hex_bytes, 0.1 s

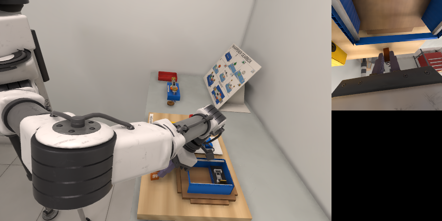R 31 480 380, -53 84 -12, 22 0 -97, 16. Base. Camera 546, 5 56 83, 100 -9 0

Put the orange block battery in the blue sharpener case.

7E48047D5800800800FFD800800800
